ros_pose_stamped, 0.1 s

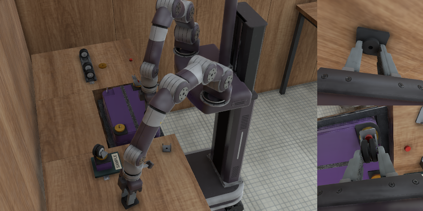R 329 93 108, 2 0 -100, -1 100 0, 32. L 520 464 25, 19 5 -98, -25 97 0, 33. Base. Camera 643 1355 1273, -20 -72 -66, -96 28 -1
right_pose: {position: {x: 0.3292, y: 0.0932, z: 0.1081}, orientation: {x: -0.006, y: 1.000, z: 0.001, w: 0.009}}
right_gripper: {position: 0.0322}
left_pose: {position: {x: 0.5200, y: 0.4639, z: 0.0251}, orientation: {x: -0.125, y: 0.987, z: 0.011, w: 0.096}}
left_gripper: {position: 0.0327}
base: {forward: 0.0000, left: 0.0000, turn_left: 0.000}

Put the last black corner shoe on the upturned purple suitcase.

right_pose: {position: {x: 0.3289, y: 0.0933, z: 0.1081}, orientation: {x: -0.006, y: 1.000, z: 0.002, w: 0.004}}
right_gripper: {position: 0.0381}
left_pose: {position: {x: 0.5188, y: 0.4580, z: 0.0410}, orientation: {x: -0.125, y: 0.987, z: 0.011, w: 0.096}}
left_gripper: {position: 0.0000}
